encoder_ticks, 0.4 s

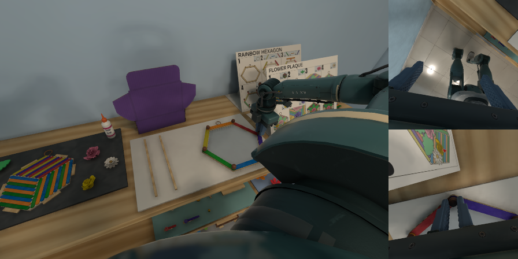R joints 68 96 -93 91 -96 68 -72, 296 -615 41, -4 -12 -99, -93 36 0, 16. L joints -13 127 45 132 -45 85 -121, 275 220 332, 0 0 -100, 0 -100 0, 110. Torso joints 409. Base. Head -41 42. Camera 92 -54 524, 56 -49 -67, -66 -75 0
2824,3146,995,3079,960,2819,1224,16,1900,3489,2566,3548,1533,3013,669,110,409,0,0,2048,1578,2528

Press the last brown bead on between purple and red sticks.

2813,3132,984,3063,964,2800,1218,0,1897,3495,2568,3545,1535,3011,669,110,409,0,0,2048,1578,2528
